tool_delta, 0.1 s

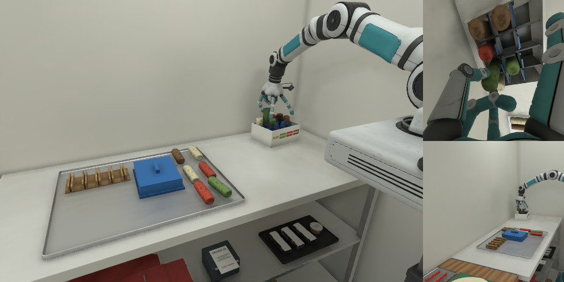R 288 361 1259, -9 98 15, -66 5 -75, 95, tips 0 -25 146, 111 -36 130, 69 95 129, -14 20 146, 20 6 93. Base. Camera 1375, 0 39 92, 100 0 0

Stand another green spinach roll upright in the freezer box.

R502501518500500500485t500503499i500500500m500500500r502494497l500500500 B500500500
